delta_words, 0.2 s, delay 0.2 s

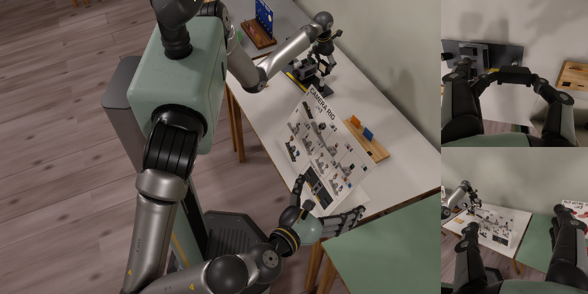R 160 773 426, 68 23 70, 72 0 -69, 126, tips 0 -75 145, 23 74 147, 0 74 147, -23 74 147. L 331 1116 1273, 15 98 10, 49 1 -87, 51, tips 0 35 144, 23 -78 145, 0 -33 146, -23 -80 145. Base. Camera 2082, -9 79 61, 99 11 0

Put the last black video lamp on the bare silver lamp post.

R right 0 tipaway 0 L down 9 tipaway 0 close 15t500465487i500500500m500549476r500500500 B500500500
